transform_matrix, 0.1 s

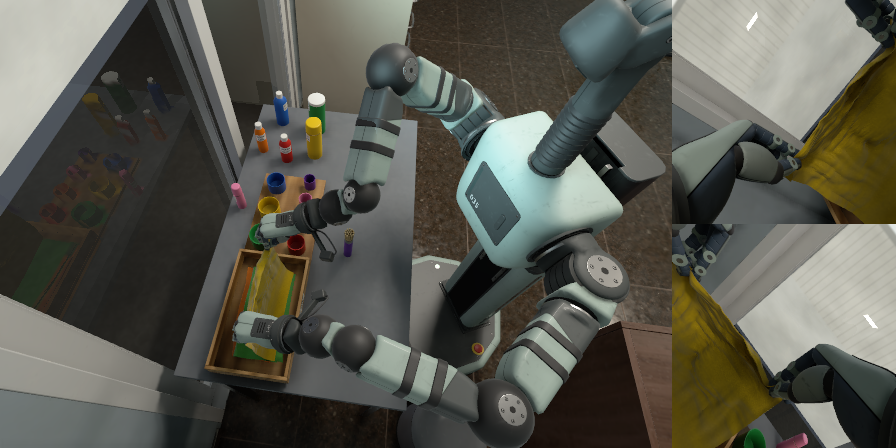R 598 -97 217, 34 -10 -94, 90 -25 35, 0, tips 10 34 105, 18 40 105, 3 42 106, -11 39 103. L 675 74 214, 31 -18 -93, -82 45 -36, 0, tips 16 -35 104, 23 -43 106, 4 -39 104, -10 -38 102. Base. Camera 576 306 971, -16 -47 -87, -95 30 1
right matrix: 0.267 0.902 0.339 0.598 0.964 -0.247 -0.102 -0.097 -0.008 0.354 -0.935 0.217; gripper: 0.000; thumb: 0.010 0.034 0.105; index: 0.018 0.040 0.105; middle: 0.003 0.042 0.106; ring: -0.011 0.039 0.103
left matrix: -0.486 -0.819 0.307 0.675 -0.874 0.451 -0.181 0.074 0.010 -0.356 -0.934 0.214; gripper: 0.000; thumb: 0.016 -0.035 0.104; index: 0.023 -0.043 0.106; middle: 0.004 -0.039 0.104; ring: -0.010 -0.038 0.102
base: 0.000 0.000 0.000

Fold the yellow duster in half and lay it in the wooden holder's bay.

right matrix: 0.268 0.899 0.347 0.612 0.964 -0.247 -0.104 -0.105 -0.008 0.362 -0.932 0.208; thumb: 0.015 0.058 0.095; index: 0.016 0.029 0.100; middle: 0.004 0.034 0.102
left matrix: -0.486 -0.813 0.319 0.689 -0.874 0.449 -0.187 0.068 0.009 -0.370 -0.929 0.205; thumb: 0.015 -0.053 0.096; index: 0.017 -0.030 0.100; middle: 0.004 -0.034 0.102; ring: -0.010 -0.039 0.102
